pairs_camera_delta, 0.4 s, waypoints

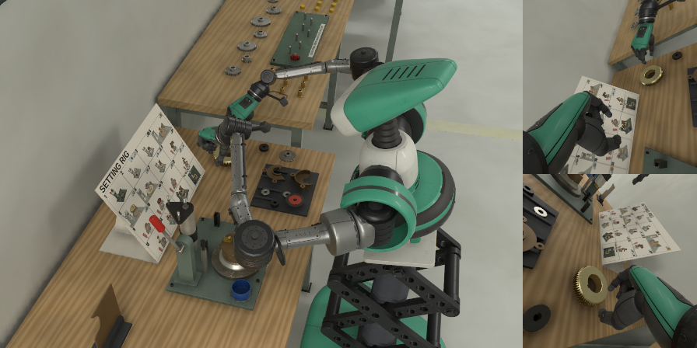R -87 -151 2009, -29 68 67, -63 39 -67, 23, tips 15 20 124, 15 74 125, 6 43 74, -10 40 66, -21 39 59. L -138 -53 1663, -22 71 66, 43 68 -59, 23, tips 15 -20 124, 15 -73 125, 6 -43 74, -10 -40 66, -21 -38 60. Base. Camera 1321, 1 -74 -67

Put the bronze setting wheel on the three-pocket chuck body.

R: position x=-5 y=-12 z=+22 rotation rx=-1.0 ry=-26.1 rz=-13.6 grip=-1 thumb thumb_x=+0 thumb_y=+0 thumb_z=+0 index index_x=+0 index_y=+0 index_z=+0 middle middle_x=+0 middle_y=+0 middle_z=+0 ring ring_x=+0 ring_y=+0 ring_z=+0 little little_x=+0 little_y=+0 little_z=+0 | L: position x=+5 y=-8 z=+157 rotation rx=+2.8 ry=+14.4 rz=+21.6 grip=-1 thumb thumb_x=+0 thumb_y=+0 thumb_z=+0 index index_x=+0 index_y=+0 index_z=+0 middle middle_x=+0 middle_y=+0 middle_z=+0 ring ring_x=+0 ring_y=+0 ring_z=-1 little little_x=+0 little_y=+0 little_z=+0 | base forward=+0 left=+0 turn_left=+0.0
